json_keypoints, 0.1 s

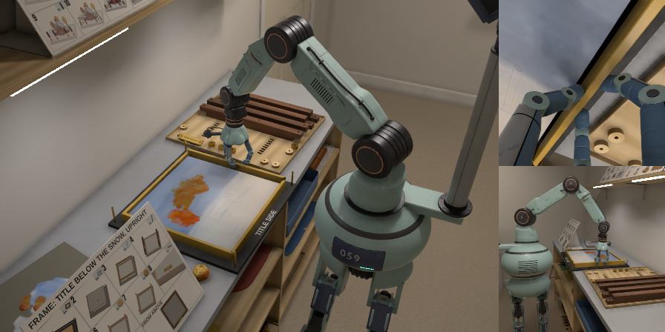R -171 -499 49, 8 3 -100, -100 2 -8, 28, tips 0 -6 146, 26 16 146, -26 16 146. Base. Camera 1163 153 1110, -74 -33 -59, -42 91 1
{"arm": {"points": [-180.7, -502.4, 168.9, -147.0, -499.6, 51.2, -195.2, -498.4, 47.4], "thumb": [0.0, -6.0, 145.9], "index": [25.7, 15.6, 145.9], "middle": [-26.3, 15.5, 145.9]}, "base": [0.0, 0.0, 0.000]}

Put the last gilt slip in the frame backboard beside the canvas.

{"arm": {"points": [-187.2, -502.8, 168.0, -152.9, -499.5, 51.9, -185.7, -498.7, 47.0], "thumb": [0.0, 0.4, 142.7], "index": [23.5, 10.4, 145.4], "middle": [-24.3, 10.4, 144.8]}, "base": [0.2, 0.0, 0.000]}
